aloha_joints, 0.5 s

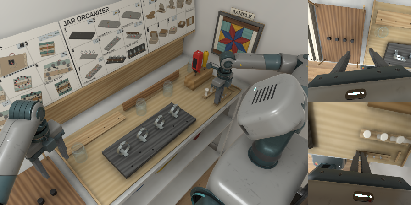R joints 89 85 -91 122 -91 88 -142, 430 -484 39, 0 0 -100, 0 -100 0, 8. L joints 101 57 -85 106 100 -102 64, 564 355 185, 0 0 -100, 26 -97 0, 77. Torso joints 617. Base. Camera 13 413 887, 52 -51 -68, -70 -71 0
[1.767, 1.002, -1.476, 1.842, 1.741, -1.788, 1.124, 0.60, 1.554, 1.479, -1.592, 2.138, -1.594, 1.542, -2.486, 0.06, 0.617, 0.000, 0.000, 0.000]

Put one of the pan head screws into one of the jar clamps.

[1.766, 1.001, -1.476, 1.839, 1.740, -1.787, 1.122, 0.60, 1.624, 1.391, -1.503, 2.156, -1.492, 1.674, -2.373, 0.00, 0.617, 0.000, 0.000, 0.000]
